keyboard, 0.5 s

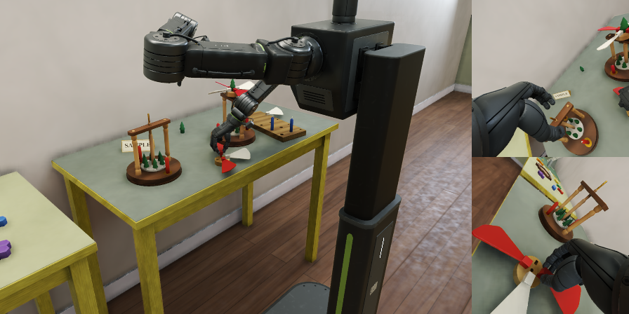R -60 625 1347, -5 100 5, -96 -3 -27, 9, tips 13 28 104, 19 49 105, 5 49 105, -9 36 47, -18 35 43. L -198 324 1235, 0 100 0, 60 0 -80, 40, tips 13 -13 104, 20 -65 105, 6 -66 106, -9 -34 55, -18 -33 50. Base. Camera 1521, 0 44 90, 100 0 0

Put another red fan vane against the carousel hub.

R> d1 f16 x9 L> x1
